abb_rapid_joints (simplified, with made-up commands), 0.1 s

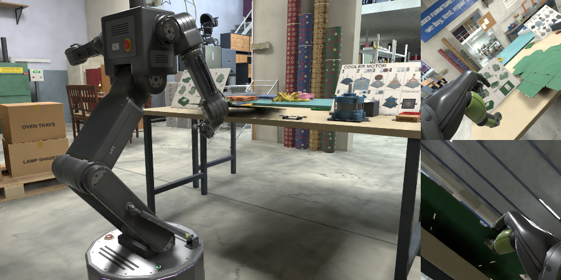R joints 18 16 -63 72 -123 -71 131, 504 -41 843, 100 9 3, -5 14 99, 0, tips 16 38 124, 22 50 126, 4 50 124, -12 47 121, -27 47 108. L joints -43 76 60 122 85 -47 5, 439 393 1070, 42 -12 -90, -87 25 -43, 46, tips 13 -5 121, 15 -88 122, 6 -44 74, -10 -41 66, -21 -39 60. Torso joints 397. Base. Camera -789 -1131 968, 72 67 -18, 68 -73 -1
T_ROB_R: MoveAbsJ [18.1,16.2,-63.0,71.5,-122.5,-71.5,130.5], v10, fine, tool0;
T_ROB_R: g_MoveTo 0.0;
T_ROB_R: Set_thumb [15.6,38.2,123.8];
T_ROB_R: Set_index [21.5,50.5,125.6];
T_ROB_R: Set_middle [4.2,49.9,123.8];
T_ROB_R: Set_ring [-12.3,47.1,121.5];
T_ROB_R: Set_little [-27.1,47.3,108.5];
T_ROB_L: MoveAbsJ [-42.8,75.7,60.4,121.5,84.6,-47.1,5.2], v10, fine, tool0;
T_ROB_L: g_MoveTo 45.7;
T_ROB_L: Set_thumb [13.4,-5.2,121.4];
T_ROB_L: Set_index [15.2,-88.2,122.4];
T_ROB_L: Set_middle [6.1,-43.6,74.1];
T_ROB_L: Set_ring [-9.6,-40.5,66.4];
T_ROB_L: Set_little [-21.4,-38.8,59.6];
Set_torso [396.8];
Set_base [0.0,0.0,0.0];

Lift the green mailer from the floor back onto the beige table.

T_ROB_R: MoveAbsJ [17.6,14.8,-63.7,67.4,-122.5,-73.1,132.1], v200, fine, tool0;
T_ROB_R: Set_thumb [14.9,66.8,110.6];
T_ROB_R: Set_index [17.6,23.9,110.6];
T_ROB_R: Set_middle [4.7,46.9,121.9];
T_ROB_R: Set_ring [-11.0,41.3,119.0];
T_ROB_R: Set_little [-25.9,46.4,108.2];
T_ROB_L: g_MoveTo 45.8;
T_ROB_L: Set_thumb [14.3,-5.5,121.5];
T_ROB_L: Set_index [15.0,-88.8,122.6];
T_ROB_L: Set_middle [6.1,-43.6,74.2];
T_ROB_L: Set_ring [-9.7,-40.7,66.5];
T_ROB_L: Set_little [-20.9,-39.1,59.7];
Set_base [-0.1,-0.2,0.0];
